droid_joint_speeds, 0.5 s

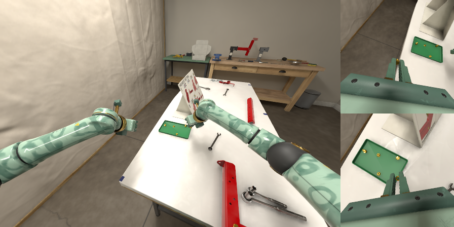R joints 76 21 -65 67 75 -79 -137, 698 -123 81, 47 17 -86, 37 -93 2, 11. L joints 73 46 -67 110 62 -80 -106, 615 188 148, 70 -15 -70, -20 -98 1, 10. Torso joints 279. Base. Head 0 35. Camera 179 0 531, 82 0 -58, 0 -100 0

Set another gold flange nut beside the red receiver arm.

[-0.22, 0.71, 0.09, 1.26, -0.39, -0.11, 0.88, 1.00, 0.00, 0.00, 0.00, 0.00, 0.00, 0.01, 0.00, 1.00, 0.000, 0.000, 0.000, 0.000, 0.00, 0.00]
